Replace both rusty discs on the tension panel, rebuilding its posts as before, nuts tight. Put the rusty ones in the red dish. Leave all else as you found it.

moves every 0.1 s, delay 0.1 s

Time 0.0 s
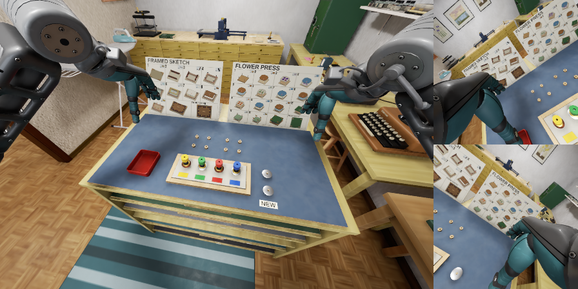C547 R567560327500600500517500599096t515488623i521606624m504606625r487607622e614564249 L452557338500600499484499401096t515512623i521394624m504394625r487393622e385558271 E510547

hold
R500497500 L500497500
R500491500e500491500 L500491500e500491500
R500482500e500482500 L500482500e500482500
R500475500e500476500 L500475500e500476500
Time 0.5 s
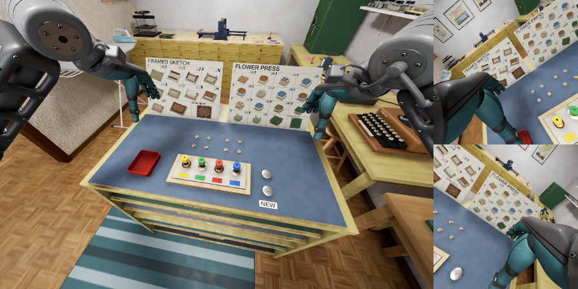C547 R567559327500600499517500599096t515488623i521606624m504606625r487607622e613564249 L452555338500600499484499401096t515512623i521394624m504394625r487393622e385558271 E510547

R500473500e499475501 L500473500e502475501
R500475500e499476501 L500475500e501477501
R500478500e500477500 L500477500e500478500
R500483500e501480499 L500482500e498480499
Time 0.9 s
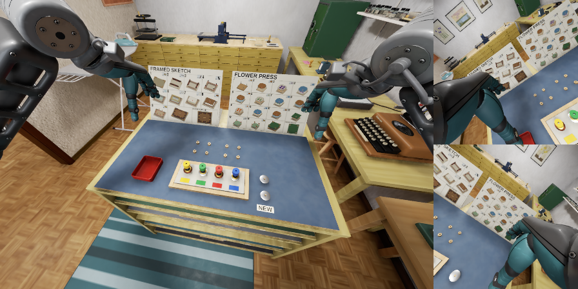C547 R566557327500600499517501599096t515488623i521606624m504606625r487607622e613562249 L451553340500600499484499401096t515512623i521394624m504394625r487393622e385556273 E510547

R500490500e502487499 L500490500e498486499
hold
hold
hold
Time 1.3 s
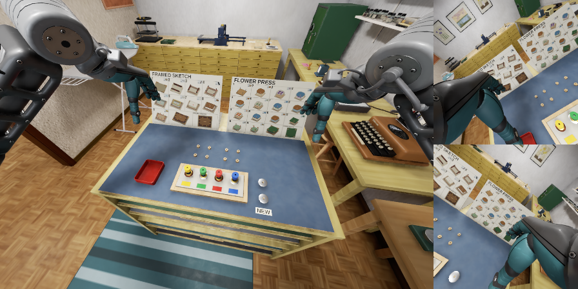C547 R565562329500600499516500599096t515488623i521606624m504606625r487607622e612565251 L450558340500600499484499401096t515512623i521394624m504394625r487393622e383559273 E510547

hold
hold
B501500505
B504500517
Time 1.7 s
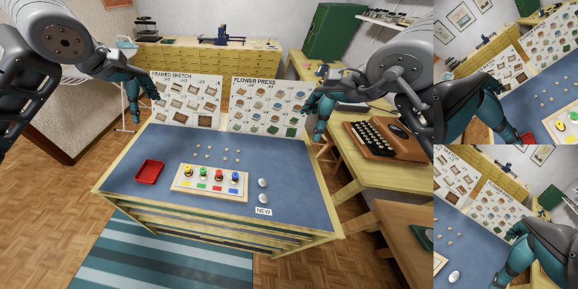C547 R563562330500600499516500599096t515488623i521606624m504606625r487607622e611565253 L448558341500600499485499401096t515512623i521394624m504394625r487393622e382559274 E510547

B508500534
B511500549
B514499561
B516498569
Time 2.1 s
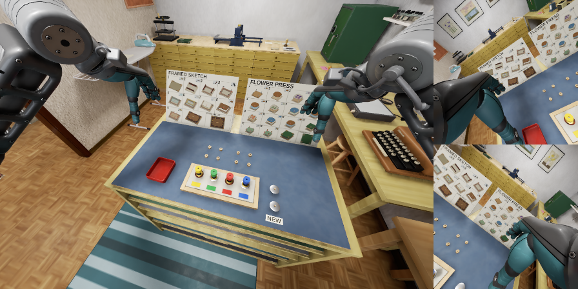C548 R559564331500600499513501599096t515488623i521606624m504606625r487607622e609567254 L443560338500600499488499401096t515512623i521394624m504394625r487393622e379561268 E510547

B517498573
B516497574
B515496571
B514496564
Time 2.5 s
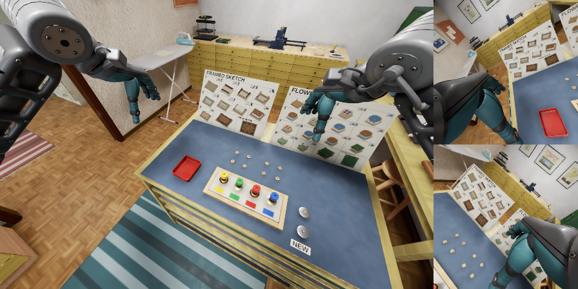C549 R560560329500600499515501599096t515488623i521606624m504606625r487607622e609564248 L445556339500600500485500401096t515512623i521394624m504394625r487393622e381558274 E510547

B512497552
B508497539
B504498523
hold
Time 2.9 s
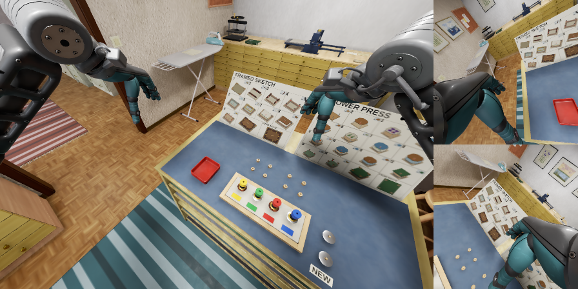C547 R565564328500600499518501598096t515488623i521606624m504606625r487607622e612568250 L451560341500600499483499401096t515512623i521394624m504394625r487393622e383562275 E510547

hold
hold
hold
hold
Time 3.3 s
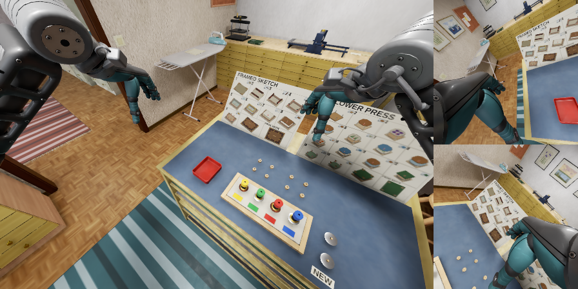C547 R567564327500600499519500598096t515488623i521606624m504606625r487607622e612568248 L452560341500600499482499402096t515512623i521394624m504394625r487393622e384562276 E510547

E499500
E486504
E458513
E424524
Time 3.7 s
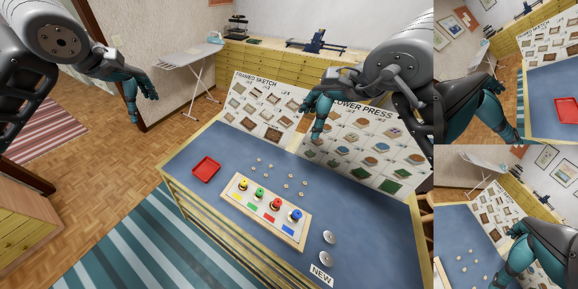C547 R566564328500600499518500598096t515488623i521606624m504606625r487607622e612568249 L451560341500600499483499402096t515512623i521394624m504394625r487393622e384562275 E507548

E398532
E390535
E404530
E435520
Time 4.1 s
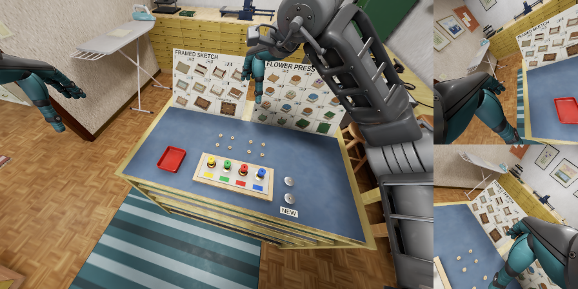C554 R522564346500600500481500598096t515488623i521606624m504606625r487607622e593567289 L410560317500600499519499402096t515512623i521394624m504394625r487393622e371561231 E486555

hold
hold
hold
hold
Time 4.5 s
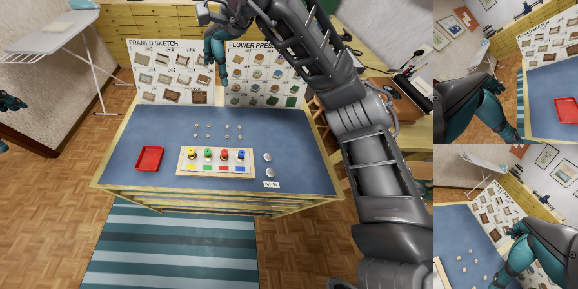C559 R502559354501600500459500591096t515488623i521606624m504606625r487607622e584562315 L400555299501600500542499409096t515512623i521394624m504394625r487393622e382556206 E476558

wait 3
Rr500499500
Ri501500500m501500500r500482501
Ri502500500r501452490
Ri502500500m502500500r502438461
Rr502457449
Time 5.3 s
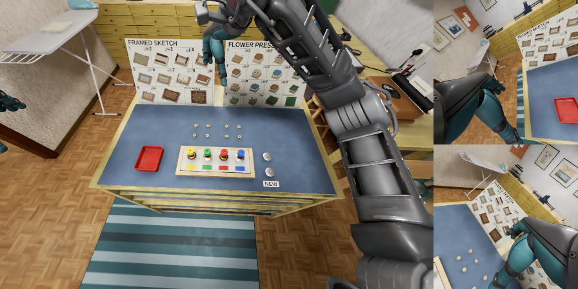C558 R504563347501600500460500592096t515488623i522605624m505606625r488570618e586567307 L401559294501600500540499409096t515512623i521394624m504394625r487393622e382561202 E476558

Rr502483462
Rr501498481
Rr500500492
R500500500500501500500t500504501i501494501m500495500
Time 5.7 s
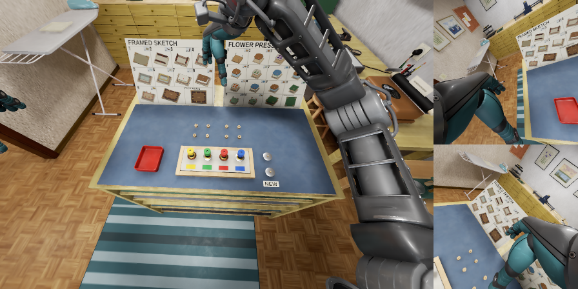C558 R504563347501600500460500592096t515488623i523606624m506606625r490540571e586567307 L401559294501600500540499409096t515512623i521394624m504394625r487393622e382561202 E476558

R500499499500506500500t500512501i500485501m500488500r500500498
R501499497500513500500i500486501m500488500e497493500
R502501493501517500500t500513500i500489500m500488500e502486498
R503504490501518500500t500512500i500489500m500488500e505484497
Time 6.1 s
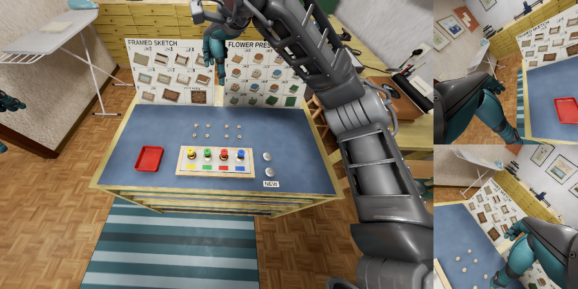C558 R504563347500600500469500595081t515498624i523592626m506596625r490540566e585566307 L401559294501600500540499409096t515512623i521394624m504394625r487393622e382561202 E476558

R504508487500518500500t500513500i500489500m500488500e505486497
R504510485499518500500t500513500i500489500m500488500e502488498
R505514483500518500500t500502500i500499500m500499500e504490498
R505517483500518500500t501514499i500493499m500494499r500500498e504492498
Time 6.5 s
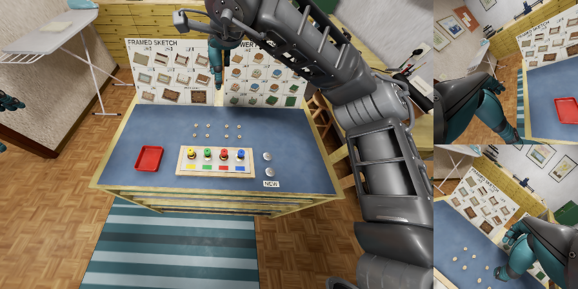C558 R505566341500600500497500600049t515514624i523578626m506580625r490540566e587559306 L401559294501600500540499409096t515512623i521394624m504394625r487393622e382561202 E476558

R505520483500517500500t500503500i500497500m500495500r500499500e503493498
R504521483499517500500t500503500m500495500r500500501e501492498
R504524483499518500500t500504500i500497500m500498500r500500501e500490498
R505526483500518500500t501519496i499490498m500492498r500501498e499487497
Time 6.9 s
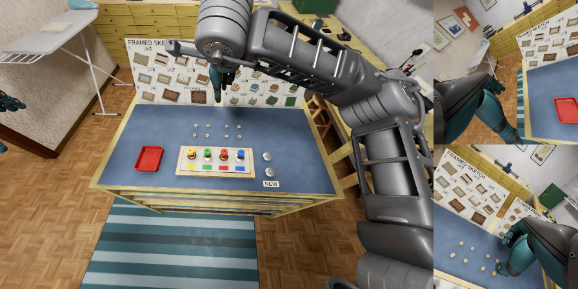C558 R507574335500600500519500598041t515519624i523575626m506576625r490540566e588557305 L401559294501600500540499409096t515512623i521394624m504394625r487393622e382561202 E476558

R505528483500518500500t500499500i501500500m500499500r500501500e500485496
R505530483500518500500i501503501r500500501e498485496
R504531483499518500500t499489502i501506501e495489498
R505532482499518500500i500502500e493492499
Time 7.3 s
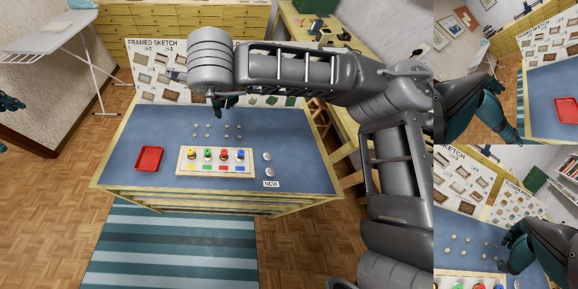C558 R509585327500600501544499590034t516523624i524572625m506573625r490541566e588551304 L401559294501600500540499409096t515512623i521394624m504394625r487393622e382561202 E476558

R505533483500518500500e492494500
R504534483500517500500e490493499
R504535485500517500500e489492499
R504536487499518500500e486490498
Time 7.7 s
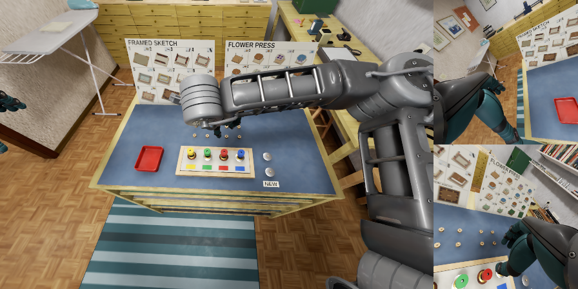C558 R511599320500600500565499576040t515519625i524574625m506574625r490540566e584548304 L401560294501600500540499409096t515512623i521394624m504394625r487393622e382561202 E476558

R502536491499518500500e483489498
R501535495500517500500e482490498
R501523498500511500500e487495499
R501509500500505500500
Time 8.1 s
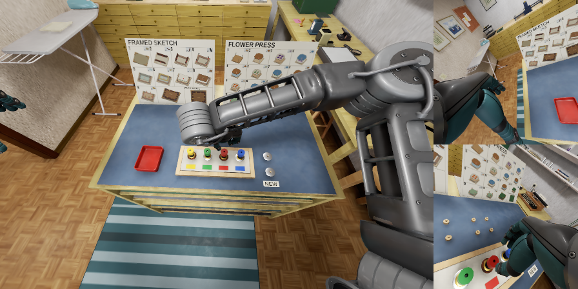C558 R512615316501600500583499555040t515519625i524574625m506574625r490540567e577543303 L401559294501600500540499409096t515512623i521394624m504394625r487393622e382561202 E476558

hold
R500499500
hold
hold
R500500500500503500500e497497499
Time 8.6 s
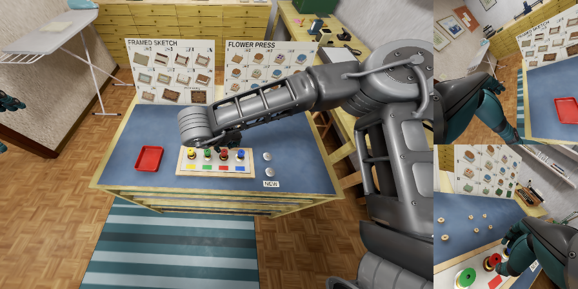C558 R512616316500600500584500554040t515519625i524574625m506574625r490540567e577544303 L401559294501600500540499409096t515512623i521394624m504394625r487393622e382561202 E476558

R499501500500507500500e494494498
R499505500500510500500e489492497
R499510500500512500500
R499512500500514500500
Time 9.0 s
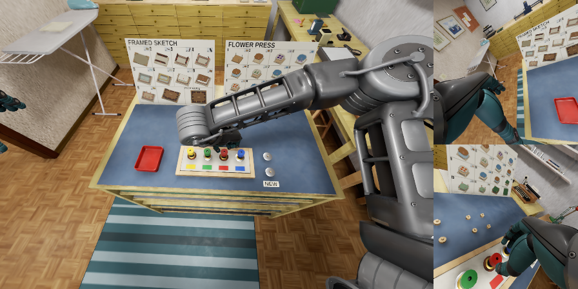C558 R512618316501600500590500544040t515519625i524574625m506574625r490540567e573542302 L401559294501600500540499409096t515512623i521394624m504394625r487393622e382561202 E476558

R500513500500514500500
R500511500500514500500
R500509500500514500500
R500509500500514500500
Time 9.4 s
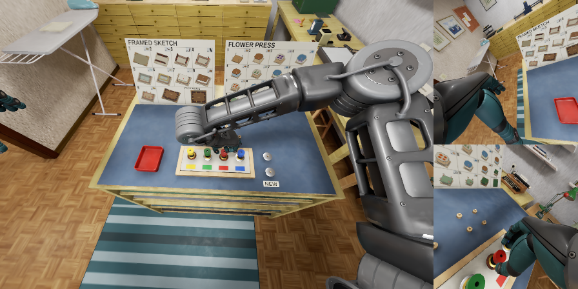C558 R512623316500600500597500525040t515519625i524574625m506574625r490540567e570545304 L401559294501600500540499409096t515512623i521394624m504394625r487393622e382561202 E476558

R500508500500513500500
R500507500500513500500
R500505500500513500500
R500503500500509500500
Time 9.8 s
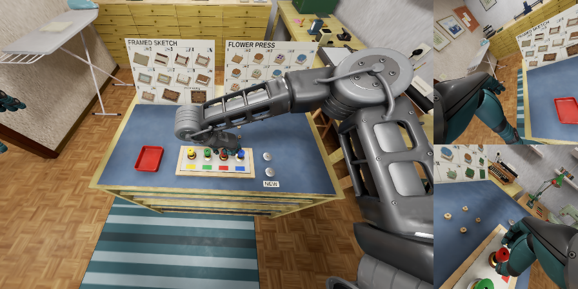C558 R512626316500600500600499506040t515519625i524574625m506574625r490540567e568548305 L401559294501600500540499409096t515512623i521394624m504394625r487393622e382561202 E476558

hold
hold
Rt500506500i500495500m500495500
hold
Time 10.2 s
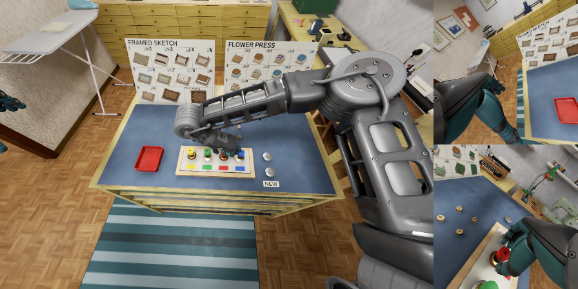C558 R512626316501600500600499501040t515519625i524574625m506574625r490540567e568548305 L401559294501600500540499409096t515512623i521394624m504394625r487393622e382561202 E476558

Rt500506500i500495500m500495500
Rt500505500i500495500m500495500
Rt500505500i500495500m500495500
Rt500500499i500495500m500495500
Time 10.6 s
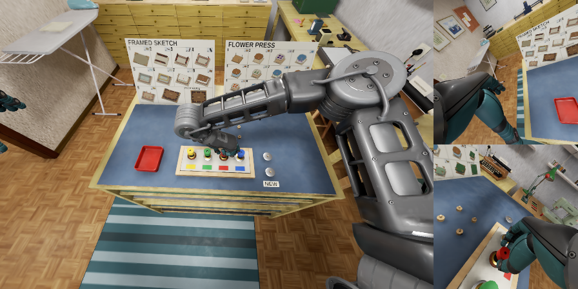C558 R512626316500600500600500501026t515526625i524567625m506567625r490540567e568548305 L401559294501600500540499409096t515512623i521394624m504394625r487393622e382561202 E476558

Ri500495500m500495500
Rt500499500i500494500m500495500
Rt500504499i499498499m500499499r500500499
Rt501513497i499496498m500497498r500500498
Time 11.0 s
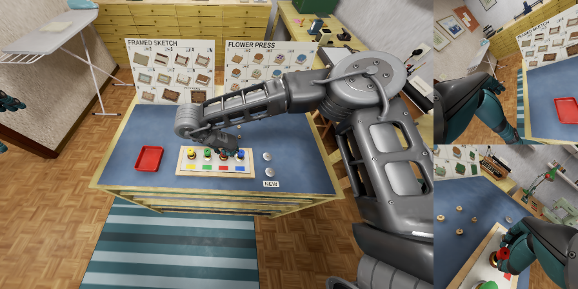C558 R512626316501600500600499501022t515525624i524562626m506563626r490540566e568548305 L401559294501600500540499409096t515512623i521394624m504394625r487393622e382561202 E476558

Rt502521494i498493497m500493496r500500497
Rt502522494i498490497m500491496r500500497
R500499500500498500500t502520494r500500497
R500499500500489500500m500491496r500500497
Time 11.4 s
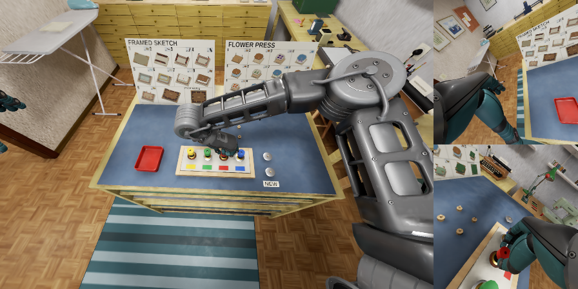C558 R512626316500600500600500501020t515528624i523563625m506563625r490540563e568548305 L401559294501600500540499409096t515512623i521394624m504394625r487393622e382561202 E476558

R500500500500477500500i499489496r500500497
R500500500500463500500r500500497e510487496
R500499501500452500500
R500499500500447500500i498489497m499491497r500501497
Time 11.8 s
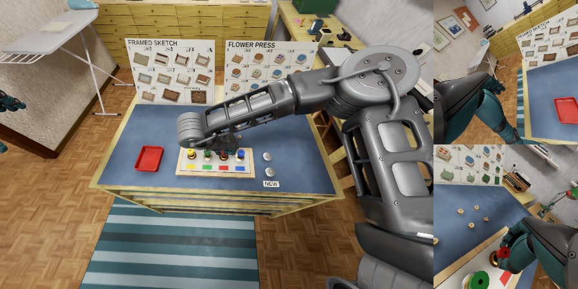C558 R512626316500600500588500548019t516528624i524563625m507562624r490540559e572544304 L401559294501600500540499409096t515512623i521394624m504394625r487393622e382561202 E476558

R500499500500446500500
R500499500500446500500
R500500500500446500500r500501499e545496492
R500500500500446500500
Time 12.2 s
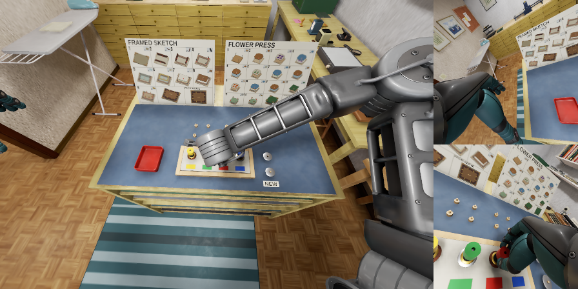C558 R512626316500600500529500596019t516528624i524563626m506562625r490542557e587542301 L401559294501600500540499409096t515512623i521394624m504394625r487393622e382561202 E476558

R500499499500446500500
R500499499500446500500e560524486
R500500499500447500500
R501500500500451500500t500519494r500501499
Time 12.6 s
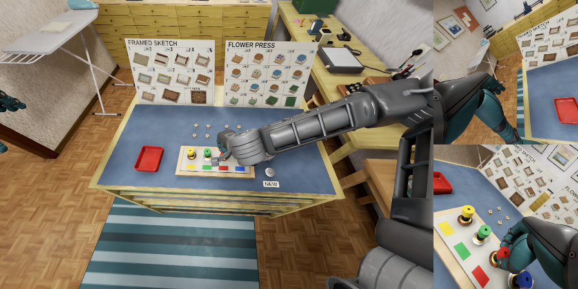C558 R512626316501600500455500589019t516529624i524563626m506562625r490542556e610549295 L401560294501600500540499409096t515512623i521394624m504394625r487393622e382561202 E476558

R501499500499456500500
R501500500499461500500
R501500500499467500500e514512494
R500499500499475500500
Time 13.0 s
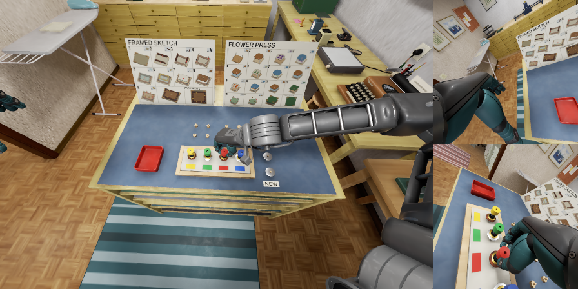C558 R512626316501600501414500550019t515529624i524563626m506563625r490543555e620554291 L401559294501600500540499409096t515512623i521394624m504394625r487393622e382561202 E476558

R500500500499487500500
Rt500517495m500492496
Rt500513496i499491497m500494497
hold
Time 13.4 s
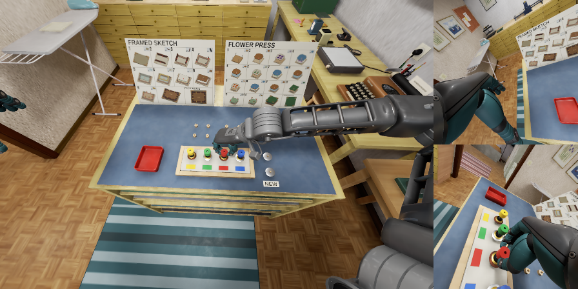C558 R512626316500600500408500540019t515529624i524563626m506563625r490543555e620556290 L401559294501600500540499409096t515512623i521394624m504394625r487393622e382561202 E476558

Rt500508498i499495498m500496498
Rt500502500i500499500m500499500
R500499500500503500500t500499500i500502500m500501500
R500499500500508500500t500497500i500504500m500503500
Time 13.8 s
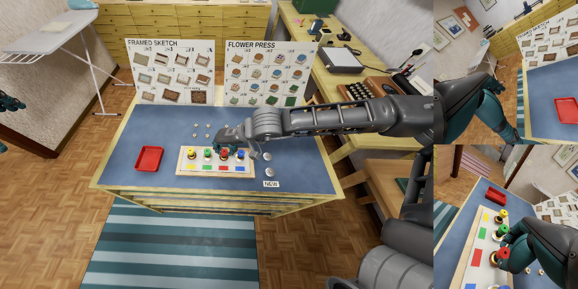C558 R512626316500600500409500541022t515527624i524564626m506564625r490543555e620555291 L401559294501600500540499409096t515512623i521394624m504394625r487393622e382561202 E476558

R500500499500516500500t500495500i500508500m500507500r500499502e498503502
R500500499500528500500t500495500i499506500m500507500r500499505e495512506
R500501500500539500500t500498500m500504500r500497506e491517511
R500500501500546500500r500498506
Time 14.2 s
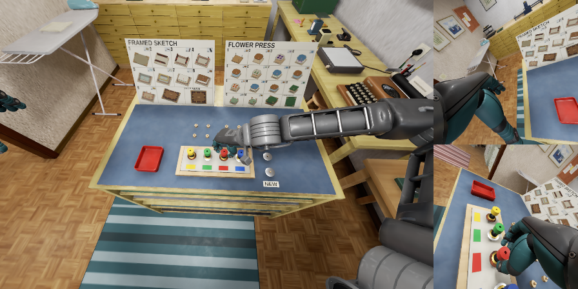C558 R512626316501600500430501571034t515522624i523571626m506571625r490541560e618559293 L401560294501600500540499409096t515512623i521394624m504394625r487393622e382561202 E476558

R499500501500550500500r500499505
R499499501500554500500r500500504
R499500500500556500500i501499500
R500500500500556500500e444492519
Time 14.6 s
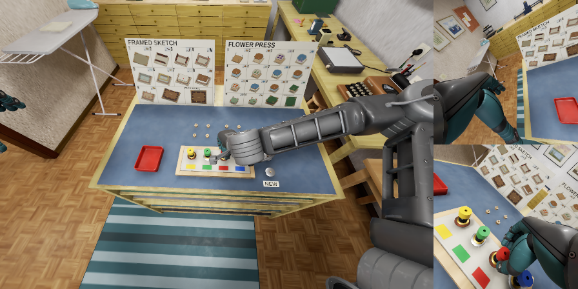C558 R512626316500600499497501600033t515523624i523571626m506571625r490540565e601558302 L401559294500600500540499409096t515512623i521394624m504394625r487393622e382561202 E476558

R500500500500556499500
R500500500499556499500e446486508
R500502499499556499500e447472500
R500500500500557499500e451466494
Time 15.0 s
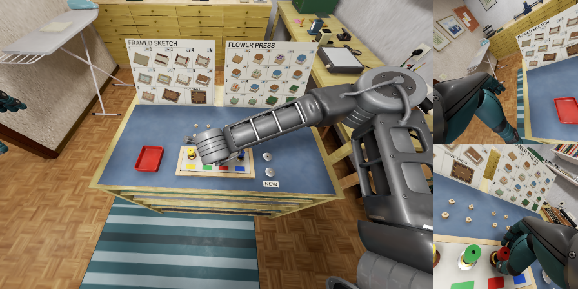C558 R512626316499600499562501579033t515523624i524570626m506571625r490540566e585556306 L401560294500600499540499409096t515512623i521394624m504394625r487393622e382561202 E476558

R500499500500557499500e459475493
R500499500500557499500e471490496
R501499501500556500500
R501500500500556500500
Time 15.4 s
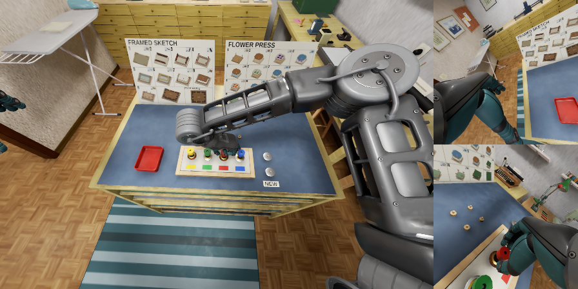C558 R512626316500600500600500509033t515523624i524570626m506571625r490540566e569545304 L401559294500600500540499409096t515512623i521394624m504394625r487393622e382561202 E476558

R501501500499556500500
R500500500500556500500e507510504
R500500500500555500500
R500500500500555500500
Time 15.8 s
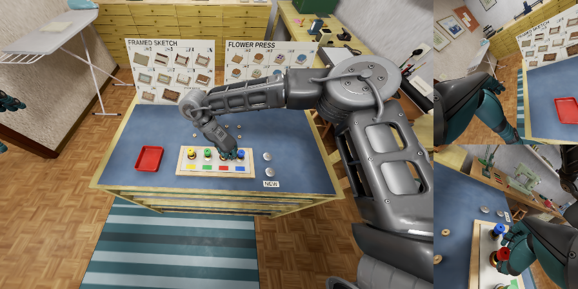C558 R512626316500600500576500435033t515523624i524570626m506571625r490540566e569550305 L401559294500600500540499409096t515512623i521394624m504394625r487393622e382561202 E476558

R501501500500556500500
R501500500500556500500
R501500500500556500500
R500499500500556500500
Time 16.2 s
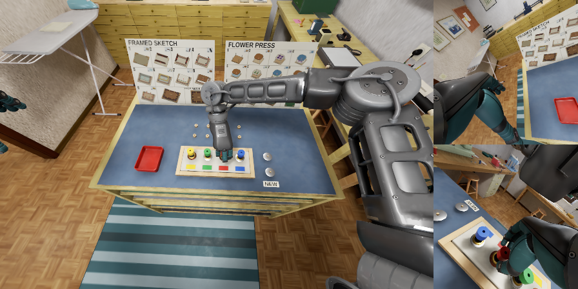C558 R512626316501600500506500400033t515523624i524570626m506571625r490540566e580553306 L401560294501600500540499409096t515512623i521394624m504394625r487393622e382561202 E476558

R501500500500556500500
R501500499500556501500
R501500499500555501500
R500500499500553500500e543497480
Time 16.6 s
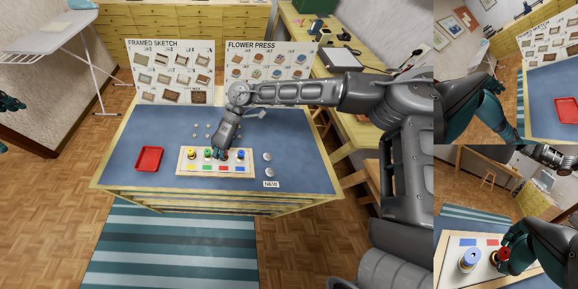C558 R512626316501600500432500426033t515523624i524570626m506571625r490540566e600553301 L401560294501600500540499409096t515512623i521394624m504394625r487393622e382561202 E476558

R500500500500551500500
R500500499500545501500
R500499499500534501500e516492487
R499499499500521501500e510500493
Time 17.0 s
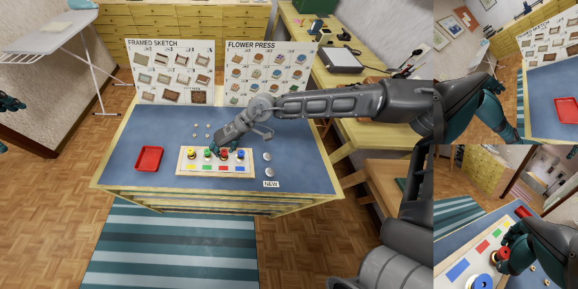C558 R512626316500600500401500485033t515523624i524570626m506571625r490540566e614550293 L401560294501600500540499409096t515512623i521394624m504394625r487393622e382561202 E476558

R499500500500510500500
hold
hold
hold
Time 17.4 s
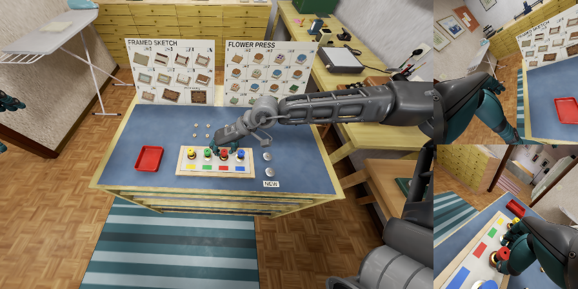C558 R512626316500600500400500499033t515523624i524570626m506571625r490540566e616549291 L401559294501600500540499409096t515512623i521394624m504394625r487393622e382561202 E476558

Rt500504500i500494500m500495500
hold
Rt500504500i500494500m500495500
Rt500504500i500494500m500495500
Ri499494500m501495500
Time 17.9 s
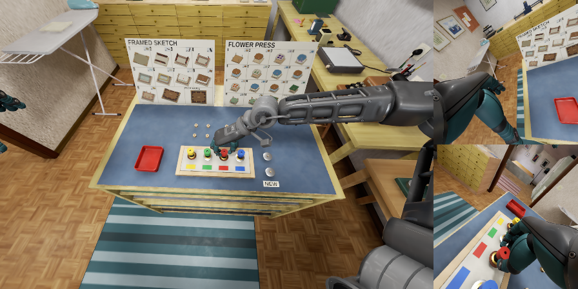C558 R512626316500600500400500499023t515527624i524564626m506565625r490540566e616549292 L401559294501600500540499409096t515512623i521394624m504394625r487393622e382561202 E476558

Rt500499500i499498499m501500500
R501500500t500507498i499496498m500497498
Rt501515496i499492497m499494497r500500497
Rt501516496m499492497
Ri498491497r500500497
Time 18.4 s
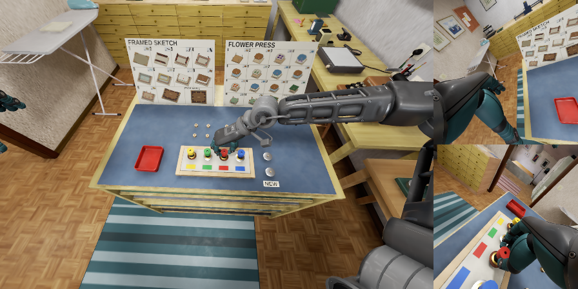C558 R512626316500600500400500499019t515529624i524563625m506564625r490540563e616549292 L401559294501600500540499409096t515512623i521394624m504394625r487393622e382561202 E476558

R500500500500496500500m500492497r500500497
R500500500500486500500i498491497e500518506
R500500500500474500500t501515496r500500497
R501500501500462500500t501515495m500492497r500501497
